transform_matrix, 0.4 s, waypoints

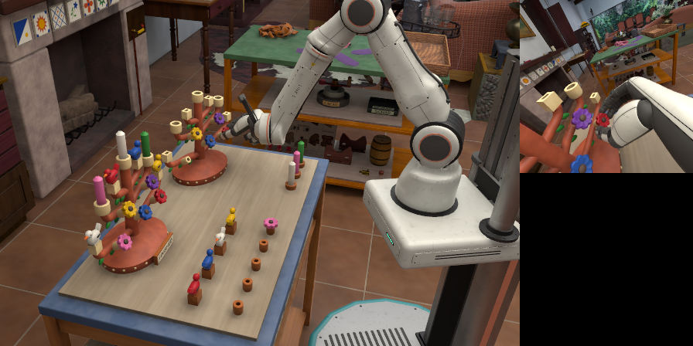R 524 -464 120, 66 -50 -56, -61 -80 0, 30, tips 21 40 176, 34 91 178, 9 91 178, -14 60 80, -31 60 73. Base. Camera 668 1028 879, -14 -84 -52, -99 15 3
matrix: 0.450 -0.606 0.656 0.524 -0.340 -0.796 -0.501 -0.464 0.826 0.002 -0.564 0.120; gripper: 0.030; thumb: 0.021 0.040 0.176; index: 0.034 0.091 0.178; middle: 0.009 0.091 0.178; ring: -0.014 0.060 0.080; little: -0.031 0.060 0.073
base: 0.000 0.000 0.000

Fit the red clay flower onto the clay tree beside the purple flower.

matrix: 0.450 -0.606 0.656 0.529 -0.341 -0.796 -0.501 -0.468 0.825 0.002 -0.565 0.115; gripper: 0.015; thumb: 0.023 0.064 0.169; index: 0.032 0.078 0.174; middle: 0.008 0.080 0.174; ring: -0.015 0.061 0.080; little: -0.031 0.060 0.072
